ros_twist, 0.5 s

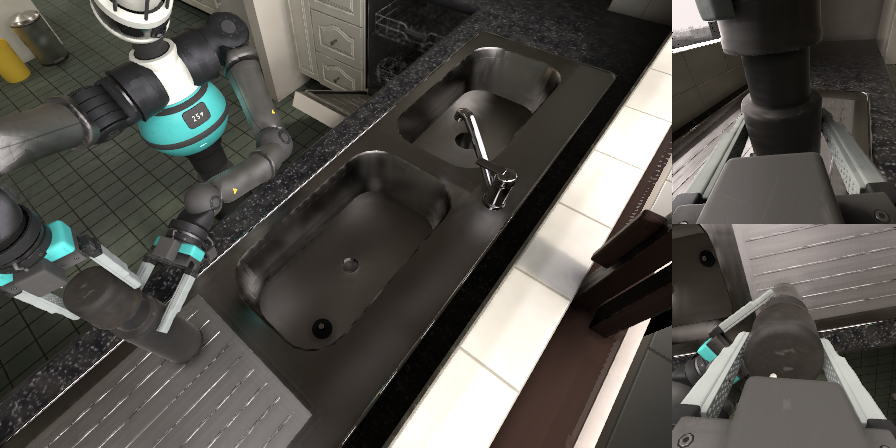R 433 -363 443, -1 0 -100, -27 -96 0, 73. L 433 -361 336, 40 -90 -15, -91 -41 -1, 71. Camera 824 -257 880, -41 37 -83, 74 67 -7

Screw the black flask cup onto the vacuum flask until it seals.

right_twist: {linear: {x: 0.000, y: -0.001, z: -0.024}, angular: {x: 0.00, y: 0.00, z: 0.00}}
right_gripper: {position: 0.063}
left_twist: {linear: {x: 0.000, y: 0.000, z: 0.000}, angular: {x: 0.00, y: 0.00, z: 0.00}}
left_gripper: {position: 0.062}
